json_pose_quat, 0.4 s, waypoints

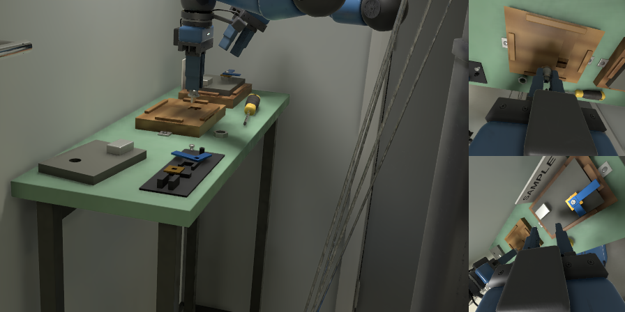R 391 -369 134, 45 16 -88, -59 -68 -43, 35. L 446 -128 90, 0 0 -100, -17 -99 0, 17. Base. Camera 275 1188 376, 5 -95 -32, -99 -8 6
{"right": {"position": [0.391, -0.369, 0.134], "rotation": [0.162, -0.898, 0.365, -0.186], "gripper": 0.035}, "left": {"position": [0.446, -0.128, 0.090], "rotation": [0.001, -0.997, 0.083, -0.001], "gripper": 0.017}, "base": [0.000, 0.000, 0.000]}

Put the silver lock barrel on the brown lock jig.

{"right": {"position": [0.391, -0.369, 0.135]}, "left": {"position": [0.448, -0.166, 0.076], "rotation": [-0.002, -0.997, 0.083, -0.001], "gripper": 0.010}}
